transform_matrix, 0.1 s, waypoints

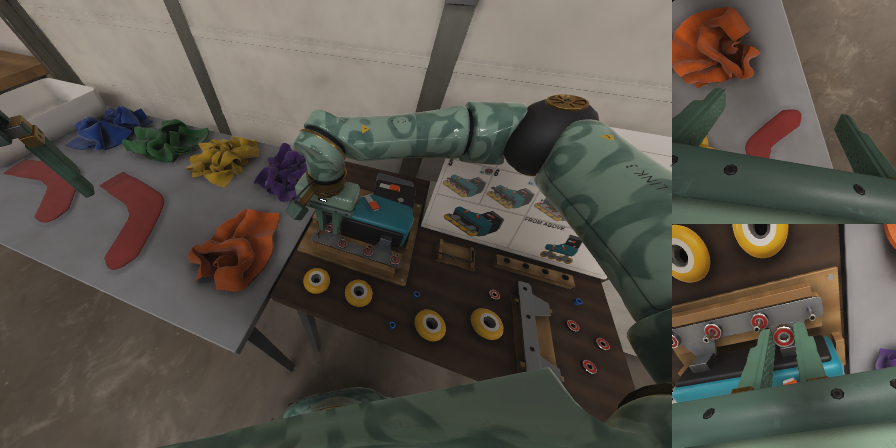R 472 -48 896, -1 -1 -100, 50 87 -2, 21. L 398 320 1108, 0 0 -100, -45 89 0, 110. Base. Camera 160 -12 1315, 60 -10 -80, -16 -99 0
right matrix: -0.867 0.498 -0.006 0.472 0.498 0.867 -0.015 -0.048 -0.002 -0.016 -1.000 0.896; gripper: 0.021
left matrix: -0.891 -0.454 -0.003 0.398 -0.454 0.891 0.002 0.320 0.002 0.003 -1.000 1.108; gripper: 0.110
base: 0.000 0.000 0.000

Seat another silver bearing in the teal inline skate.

right matrix: -0.872 0.489 0.005 0.487 0.489 0.872 -0.015 -0.022 -0.012 -0.010 -1.000 0.884; gripper: 0.000
left matrix: -0.892 -0.453 -0.005 0.399 -0.453 0.892 0.001 0.320 0.004 0.003 -1.000 1.108
